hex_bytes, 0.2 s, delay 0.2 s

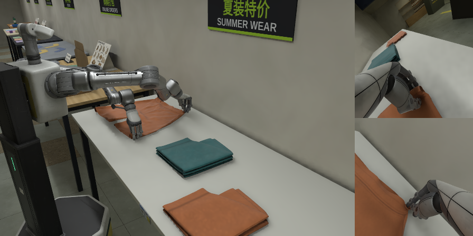R 15 752 1838, 4 100 3, 70 -5 71, 0, tips 21 60 129, 31 62 138, 5 46 130, -11 49 129. L -282 770 1532, -1 100 2, -48 -3 88, 26, tips 15 -28 134, 25 -72 136, 6 -69 135, -11 -66 132. Base. Camera 1587, -2 40 92, 100 4 0

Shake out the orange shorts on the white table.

800800800800800800FFF800800800800800800800800800800800800809816800800800800E1F8047E180180882A8008008248038008317F4800800800
